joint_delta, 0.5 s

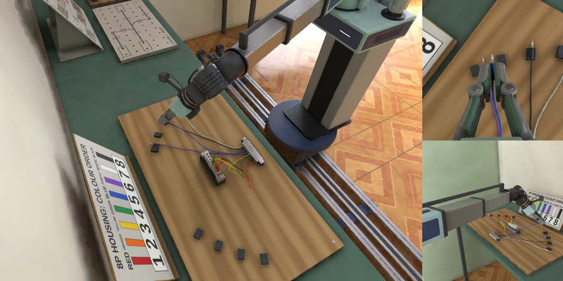R joints -19 86 185 181 -37 -68 -99, 939 180 106, 49 -42 -76, -76 -64 -14, 5. Torso joints 658. Camera 1098 769 747, -30 -54 -78, -88 47 1

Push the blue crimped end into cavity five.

R546568504504948409606495
